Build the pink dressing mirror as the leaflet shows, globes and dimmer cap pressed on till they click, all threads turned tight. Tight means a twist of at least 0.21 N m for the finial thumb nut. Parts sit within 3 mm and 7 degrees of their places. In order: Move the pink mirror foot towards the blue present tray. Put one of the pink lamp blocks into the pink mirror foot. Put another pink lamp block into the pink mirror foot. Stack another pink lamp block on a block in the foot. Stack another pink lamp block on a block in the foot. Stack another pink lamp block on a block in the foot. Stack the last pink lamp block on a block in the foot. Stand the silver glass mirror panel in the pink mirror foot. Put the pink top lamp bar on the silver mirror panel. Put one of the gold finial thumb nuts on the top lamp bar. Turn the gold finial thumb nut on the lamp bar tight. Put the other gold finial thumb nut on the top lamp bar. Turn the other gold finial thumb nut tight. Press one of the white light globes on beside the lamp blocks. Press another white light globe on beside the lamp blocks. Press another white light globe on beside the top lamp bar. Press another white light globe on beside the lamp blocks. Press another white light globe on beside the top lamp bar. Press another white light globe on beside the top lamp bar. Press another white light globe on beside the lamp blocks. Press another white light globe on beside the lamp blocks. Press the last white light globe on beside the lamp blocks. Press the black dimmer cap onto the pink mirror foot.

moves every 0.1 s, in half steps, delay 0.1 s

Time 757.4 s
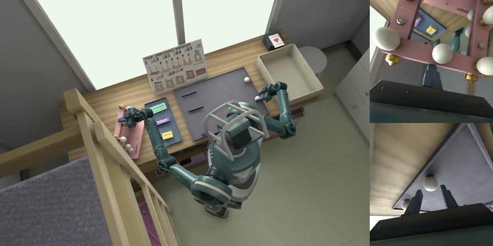C566 R602939488453587518463500407046e623886403 L379881426415552510490503401000e453872355

R490532503500500498460
R492522503500500498460
R494510503500500498460
hold
hold
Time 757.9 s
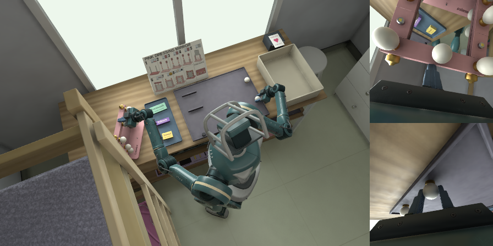C566 R601945488454587518463500407035e619890403 L379881426415552510490503401000e454872355

R494472503e502498500
R492438501500498500500e500502498
R473418498502492500500e502498500
R451418495506484499500e496506503
R424436493512472500500e485520506
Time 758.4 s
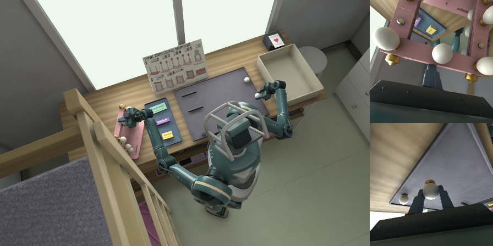C566 R598931487453586518467501406034e619890403 L379881426415552510490503401000e453872355

R403458488514462502500e483522507
R391468487517458504500
R389470488519458503500
R391470487521458503500
R391470487521460503500
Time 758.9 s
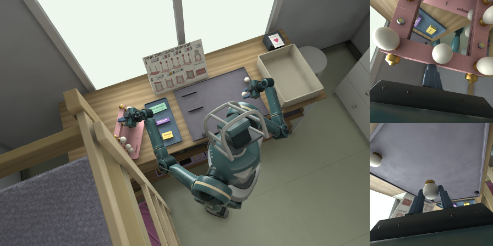C566 R572920484446583514502517402034e616895405 L379881426415552510490503401000e453872355

R389472488521460505500
R389474488523460505500
R391474487523460505500
R391474487523460505500
R389476490525462505500
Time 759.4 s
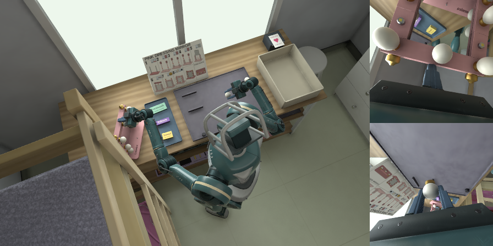C566 R544912479438578509536538415034e613898414 L379881426415552510490503401000e453872355

R389478490525462507500
R389478488525462507500
R391480487527462506500
R389480488527464508500
R389480488527464508500
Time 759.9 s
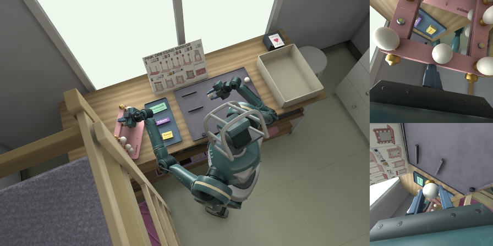C566 R515905475431572504559559445034e605901431 L379881426415552510490503401000e453872355

R389482488527464508500
R389484490528466510500
R389484490530466510500
R387486488530466510500
R387488488530468510500
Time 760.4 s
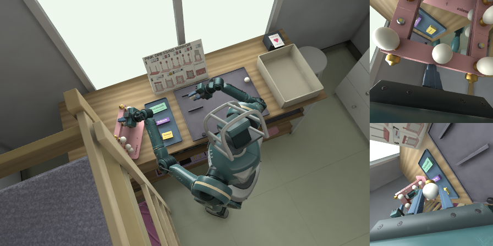C566 R486899471424565499565575486034e591901451 L379881426415552510490503401000e453872355

R387488488532468512500e419498542
R387488488532468512500e414500533
R387488486532468512500
R387490486532470512500
R387492486532472512500
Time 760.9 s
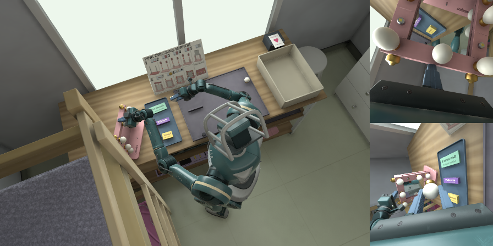C566 R457894466419558494554579529034e569899463 L379881426415552510490503401000e454872355

R387492484532472514500
R387494484534472513500
R387496484534472513500
R386496482532474514500
R386496480532474514500
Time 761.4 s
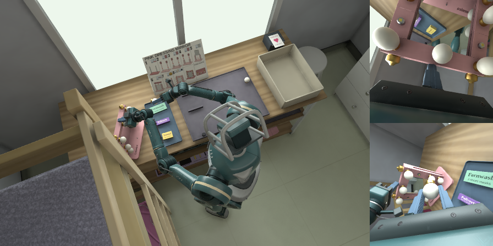C566 R428891461414550490533569565034e544896464 L379881426415552510490503401000e454872355

R390496481534476513500
R403498484530480514500
R419502487524484511500
R451504493513492504500
hold
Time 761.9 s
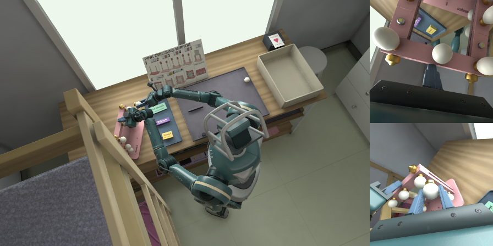C566 R404888456411544486511550586034e524890461 L379881426415552510490503401000e454872355

hold
R494508503498500500500
R492508503
hold
R492512501
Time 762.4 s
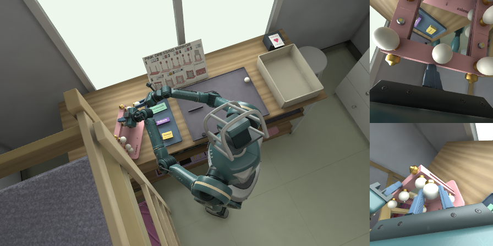C566 R403888456411543486511550586034e523890460 L379881426415552510490503401000e454872355

R488530490
R483550478
R478560473
R476560473
R473548480
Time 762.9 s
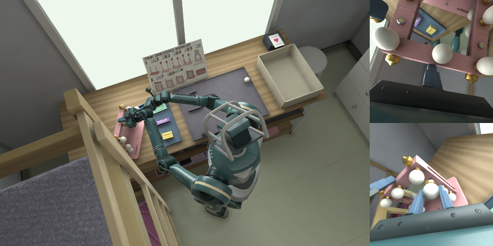C566 R401898451411543486511550586034e522893456 L379881426415552510490503401000e454872355

R466534489
R461522497
R462514503
R468508505
R475506506
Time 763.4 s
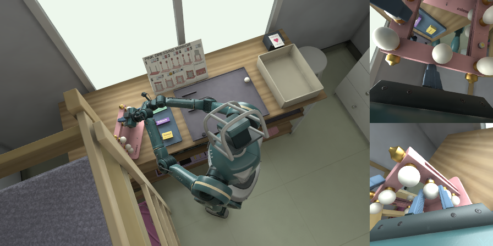C566 R393903448411543486511551586034e516892451 L379881426415552510490503401000e454872355

R482508505
hold
hold
R482508505
R477508505
R471506506
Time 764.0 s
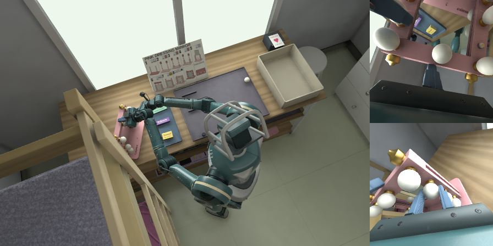C566 R391903448411543486511550586034e513890451 L379881426415552510490503401000e454872355

R469506507
R467504507
hold
hold
hold
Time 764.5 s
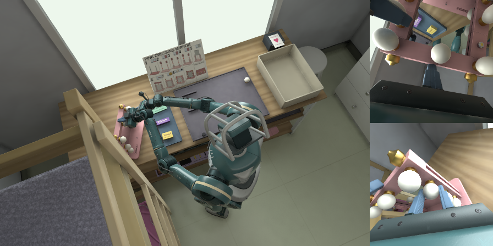C566 R390903449412544485510550586035e512889450 L379881426415551509490502400000e453872355

R488510504
R501514504
R503516504500502500500
hold
hold
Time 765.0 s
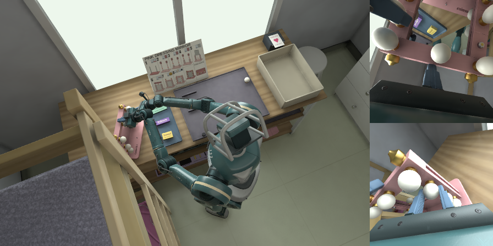C566 R390903449411543486510550586035e513890451 L379881426415552510490503401000e453872355

hold
R502516502
R505518503
hold
R507518503
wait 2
R500514502
R494510503499500496514
hold
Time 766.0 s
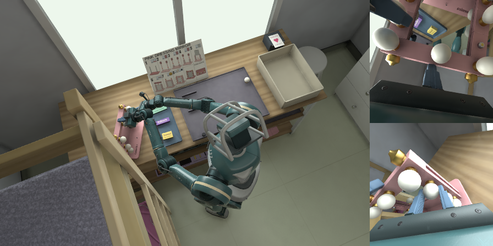C566 R390903449410542486510550586034e513890450 L379881426415552510490503401000e453872355

R494506503
hold
R499504504
R523494509
R553482515498500498505
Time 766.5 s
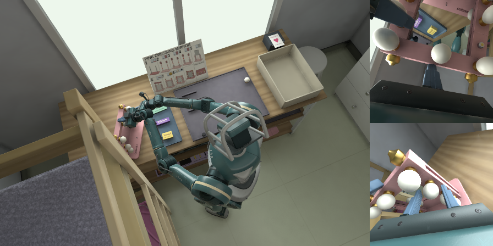C566 R390903449411543486511550586048e513890451 L379881426415552510490503401000e453872355

R576484523489506495500
R587496532480510491500
R594506537474514488500
R595512541470518486500
R595516541468520486500
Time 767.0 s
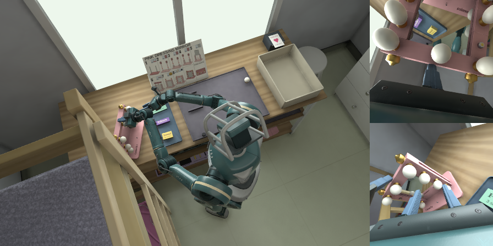C566 R412899455412546487520559578053e531897459 L379881426415552510490503401000e453872355

R595516541468520486500
R595516543467520484500
R593518543467520484500
R595518543467522484500
R595518543467524484500
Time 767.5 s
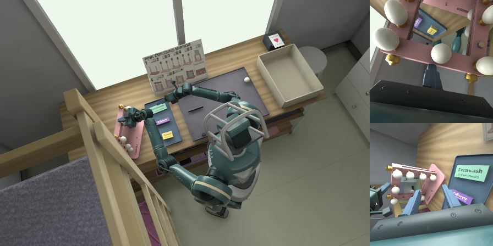C566 R440901466416553489540575552053e555899463 L379881426415552510490503401000e453872355

R595516543470524486500
R595518543470524486500
R595518543468526486500
R593518543468526486500
R593520545470526486500
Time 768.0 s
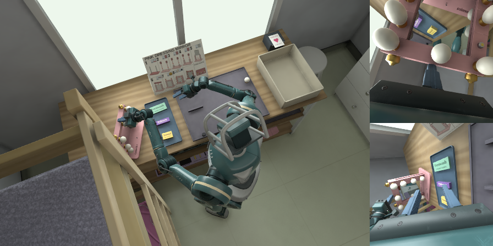C566 R467904477421560491558579518053e579896463 L379881426415552510490503401000e453872355

R595520545469528484500
R595520545469530484500
R595520545470530486500
R595522545470530486500
R595522545470530486500
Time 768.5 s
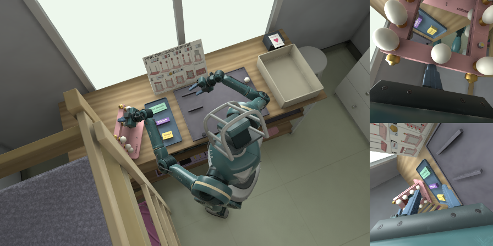C566 R494908488426567493567572480053e597893456 L379881426415552510490503401000e453872355

R595524545472532486500
R595524545472532486500
R595526545472532488500
R595526545472534488500
R595526545474534488500
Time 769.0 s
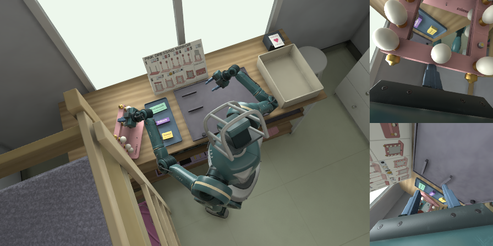C566 R519912498432573495564556448053e607891448 L379881426415552510490503401000e453872355

R593526543476534487500
R593526543476534487500
R593526543474534488500
R593528543476536487500
R593530543478536487500
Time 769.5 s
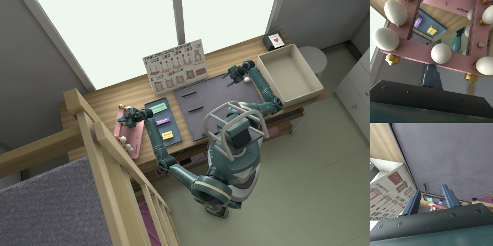C566 R546919509438578497547534419053e612888444 L379881426415552510490503401000e453872355

R593530543478534489500
R591528544478536489500e510476515
R591530544480536489500
R589530542482534488500
R578528537484530490500
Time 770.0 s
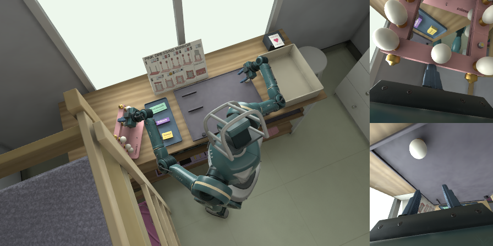C566 R575927521446584500515510402053e615883447 L379881426415552510490503401000e453872355

R561524530487526492500
R531514518
R507506507497504496500
hold
R494502503
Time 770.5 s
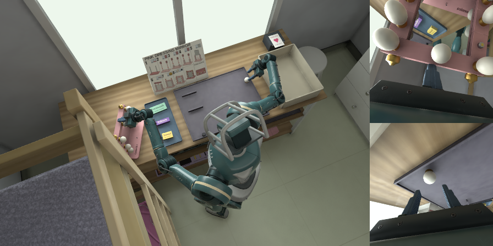C566 R589931527450586501498500400053e614880452 L379881426415552510490503401000e453872355

R494506503
R490522503
R486540502
R486546502502502498500
R488542502
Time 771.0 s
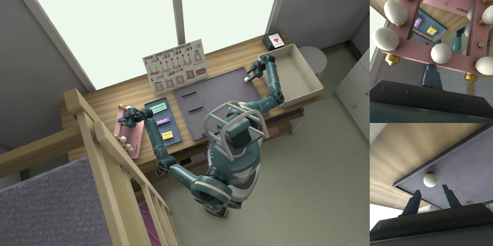C566 R588936527450587501498499400053e612881452 L379881426415552510490503401000e453872355

R490538501500500500500
R490534501500500500460
R492522503500500498460
R494510503500500498460
R494502503500500500460
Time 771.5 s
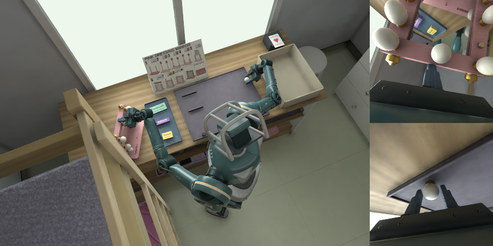C566 R587945527451587502497500400041e610885452 L379881426415552510490503401000e453872355

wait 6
R496504501
hold
hold
R496470501
R494436499
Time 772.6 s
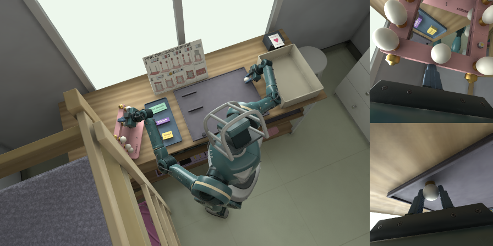C566 R587945527450587502497501400034e610885452 L379881426415552510490503401000e453872355

R477416493500494498500
R457418482500488500500e523480489
R431434471502482502500e516490488
R413454460502476502500e508502487
R404466453502474502500e501508492
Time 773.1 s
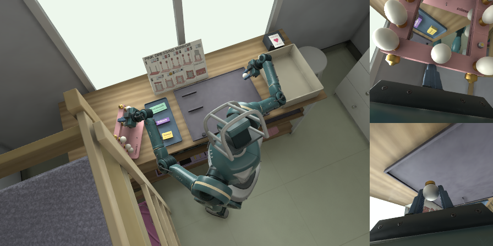C566 R579926523450587499505502400034e615881449 L379881426415552510490503401000e453872355

R402470451503474504500e497508494
R402470451503476508500e494508499
R402472451503476508500
R402476449505474507500
R402478447505474509500
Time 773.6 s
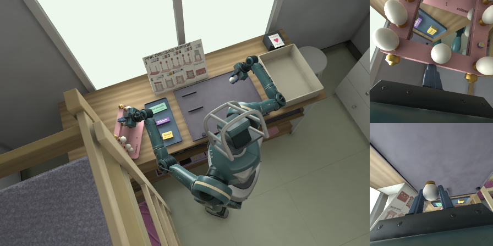C566 R554916509448585491528506404034e614883448 L379881426415552510490503401000e453872355

R404480447505476509500
R404482447506476511500
R403484445506476513500
R403486445506478513500
R401490445506478513500
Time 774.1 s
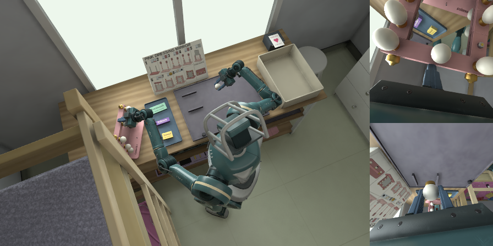C566 R529910494443580483548516414034e610886451 L379881426415552510490503401000e453872355

R401492445506478515500e475506522
R403492443508480517500e473506522
R403494443508480517500
R403496443509480519500
R401498445511482519500
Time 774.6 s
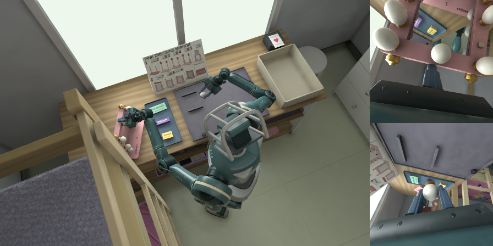C566 R503907477436573476561530427034e602888457 L379881426415552510490503401000e453872355

R401498445511482521500
R401500443511482521500
R401502443511484523500
R401502445512484525500
R401502445514484524500
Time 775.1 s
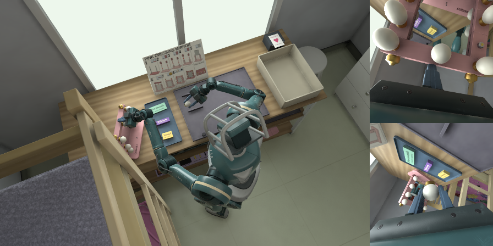C566 R478906461427562472565550442034e588893462 L379881426415552510490503401000e453872355

R401504445514486524500
R399504446514486524500
R400506448514488524500
R400506448516488526500
R400506448516490528500
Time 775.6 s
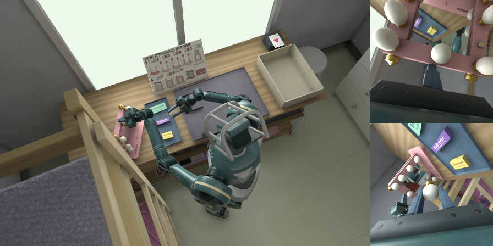C566 R452905445418548468557571459034e568904458 L379881426415552510490503401000e453872355

R398506450516490528500
R398506450516490528500
R398508450516492528500
R398506450516492530500
R398506452518492530500
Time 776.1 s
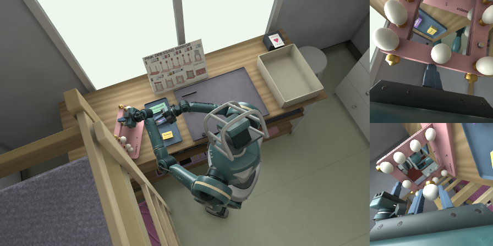C566 R427905429411529465539589476034e547909448 L379881426415552510490503401000e453872355

R398506454518494530500
R401506458516496530500
R403504459516496528500
R412504466516498526500
R423506473513498522500
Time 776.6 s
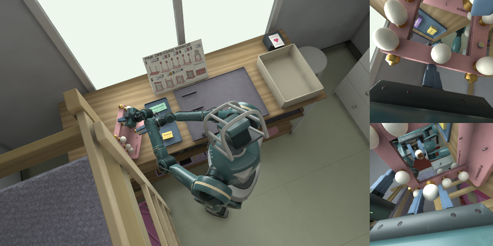C566 R401903416408509462512599493034e526906440 L379881426415552510490503401000e453872355

R449508485508500513500
R477510495
hold
R494508503500500500500
hold
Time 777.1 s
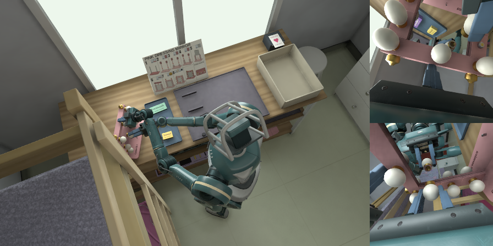C566 R391903411408501461501600500034e517904430 L379881426415552510490503401000e453872355

hold
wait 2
R494508503
R494510503
R494510503
hold
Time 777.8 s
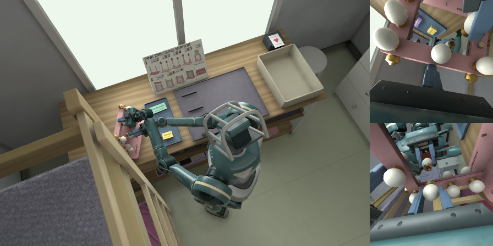C566 R391903411408500461500600500034e517904430 L379881426415552510490503401000e453872355

hold
R489504479
R484500456
R480496446
R481498450498498500500
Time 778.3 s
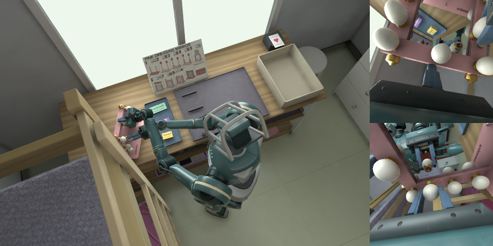C566 R390903405408500461500600500034e515904428 L379881426415552510490503401000e453872355

R477502465
R473504484
R473506496
R476506503
R482508505
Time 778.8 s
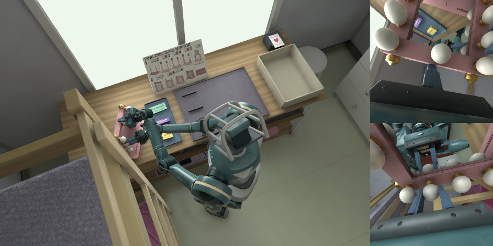C566 R385901398408499460499600500034e510901422 L379881426415552510490503401000e453872355

hold
R490508503
hold
R488508504
R482508505
R475508508
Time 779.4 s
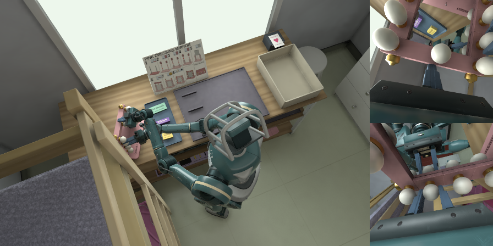C566 R384901398408499460499600500034e509900421 L379881426415552510490502401000e453872355

R471506508
R467508509
R467506511
hold
hold
